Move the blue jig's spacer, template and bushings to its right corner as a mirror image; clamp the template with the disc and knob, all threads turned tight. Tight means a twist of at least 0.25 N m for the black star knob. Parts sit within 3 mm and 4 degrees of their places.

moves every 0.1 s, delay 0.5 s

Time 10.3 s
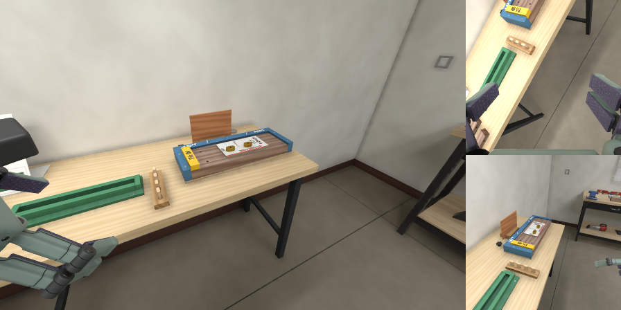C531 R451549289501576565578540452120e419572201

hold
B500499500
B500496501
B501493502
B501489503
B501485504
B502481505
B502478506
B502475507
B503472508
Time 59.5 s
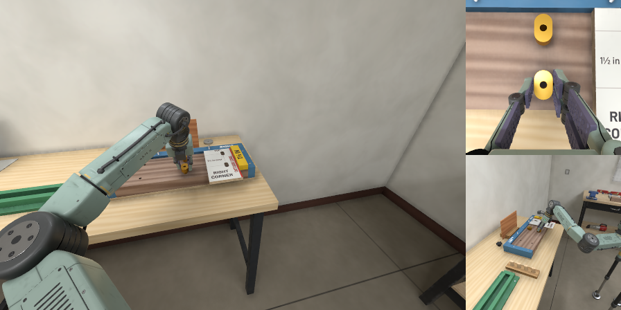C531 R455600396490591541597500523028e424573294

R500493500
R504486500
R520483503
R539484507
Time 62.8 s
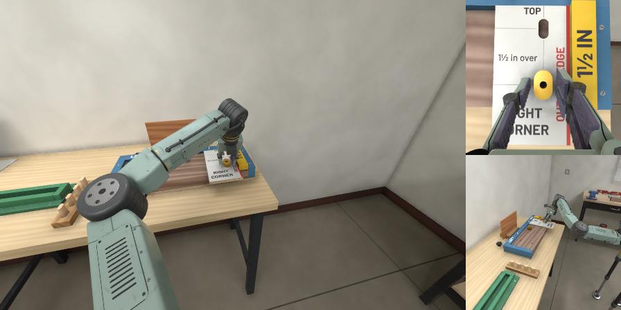C531 R496600405490591541597500523043e445568314

R497480501500500500503
R483478504
R467485507e491493491
R455490510e486495487
R452492511501500500500
R453494511
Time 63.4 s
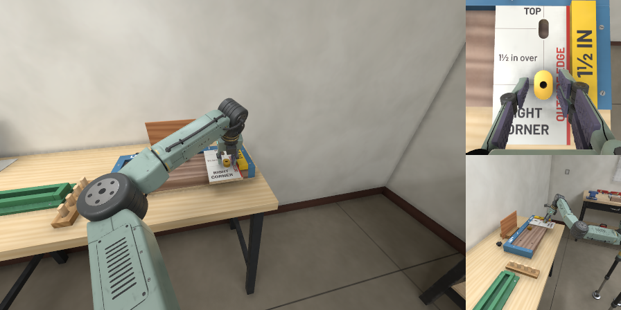C531 R496599405490591541597500523044e445568314

R452497511
R452500511501500500500
R453501511
R461503509501500501500e494502495
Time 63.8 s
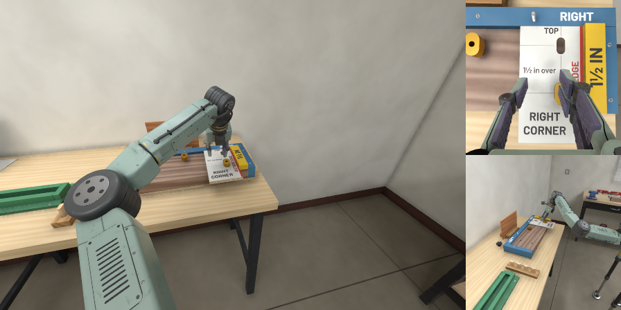C531 R487592407490591540597500523047e442564311

R470503507e496500496
R485502503e497500496
R494501501
hold
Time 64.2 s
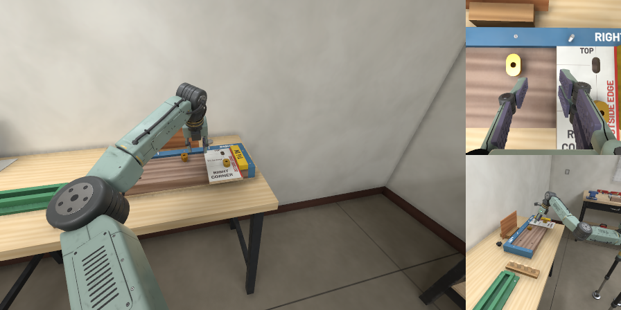C531 R466590411490591541597500523047e438566308

hold
R500510503
R499519505
R499522505500499500500
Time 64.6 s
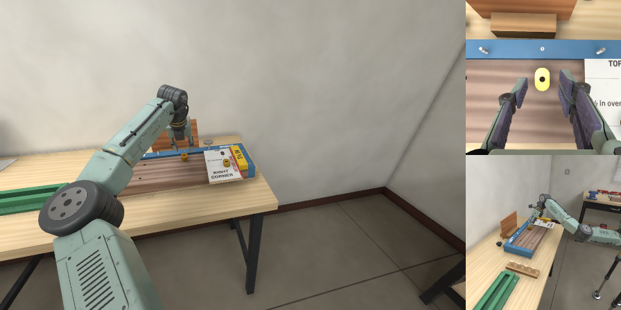C531 R451591415490590542597500523047e436567306

R499517504
R500509502
R500505501
hold
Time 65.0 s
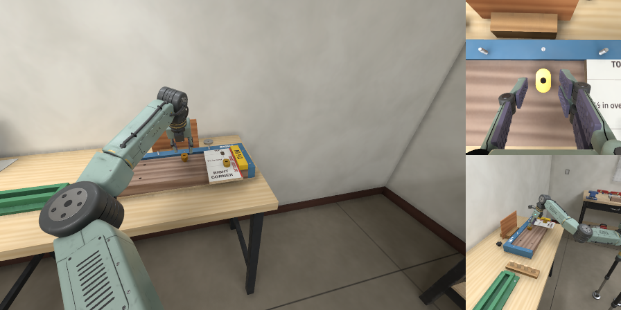C531 R450594416490590542597500523047e436567307

hold
R500499500500500500460
R500499500500500500460
R500500500500500500460
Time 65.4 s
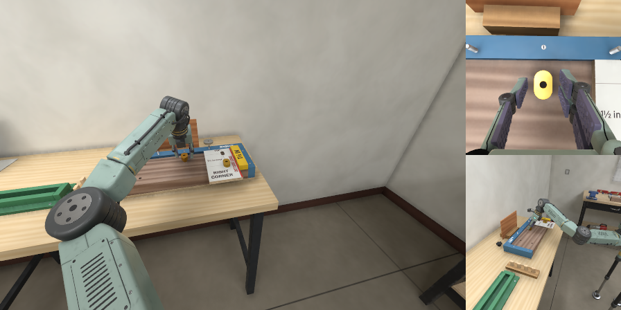C531 R450600417489590542597500524047e436571307

R500500500500500500461
hold
hold
hold
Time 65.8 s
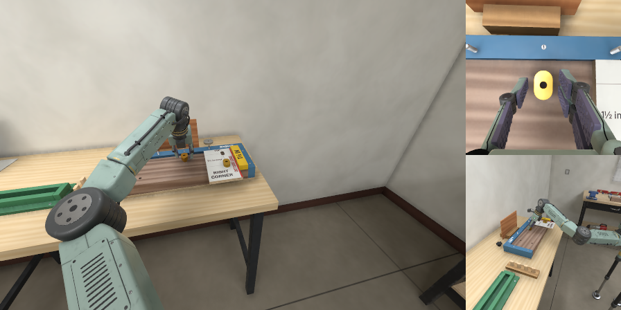C531 R450600417489590542597500524043e436571307

hold
hold
hold
R500493500
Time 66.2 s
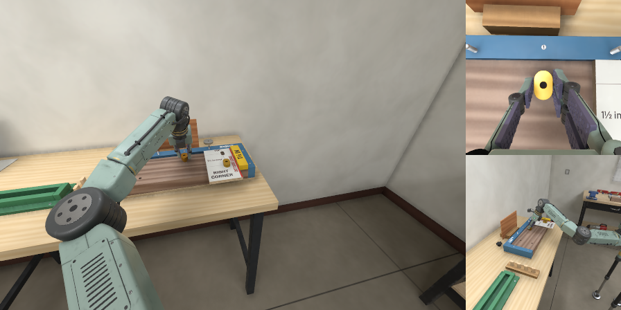C531 R450600417489590542597500524028e436571307

R504486501
R521483505
R539484509e520488514
R550489512e526488518
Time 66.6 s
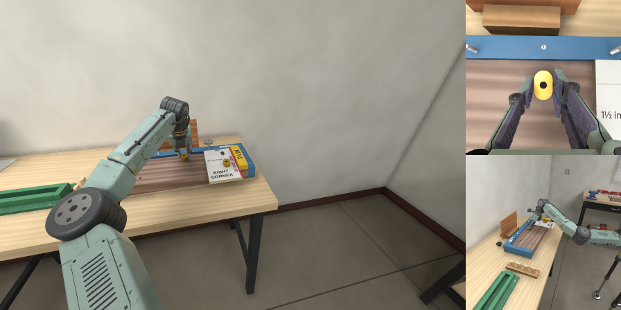C531 R450600417489590542597500524027e436571307

R555492513500501500500e530491520
R555498514e531496519
R554502514e532498519
R546506511e528500516
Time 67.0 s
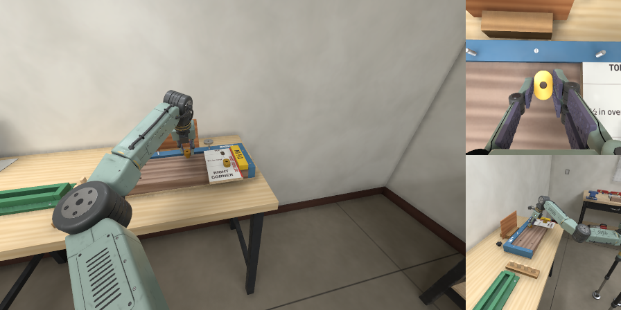C531 R456595418490590542597500524027e438569309

R535507508e521502511
R519505505
hold
hold
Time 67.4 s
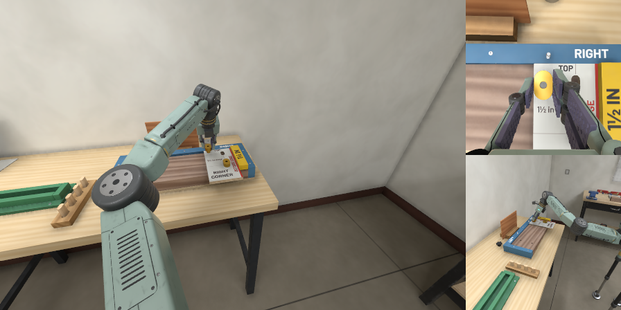C531 R478593424490590542597500523027e450565318

hold
R500502500
R500505500
R500507499
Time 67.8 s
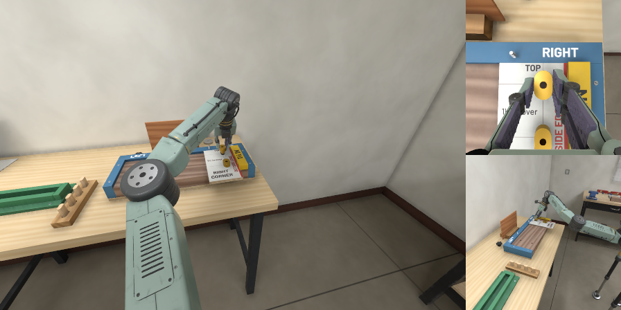C531 R491595427490590542597500523027e460566323

R500507499
R500507500
R500508501
R500505501
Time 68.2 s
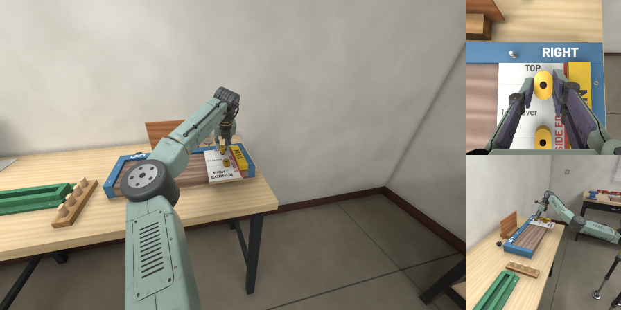C531 R491596427490590542597500523027e460566323

R500501500
hold
hold
R500500500500499500517
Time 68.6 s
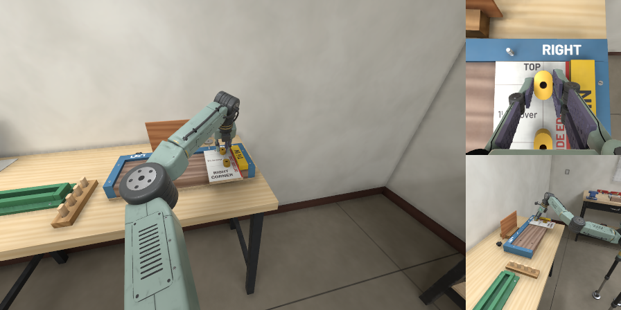C531 R491599427490590542597500523027e459568323

hold
R500500500500500500500
hold
hold
hold
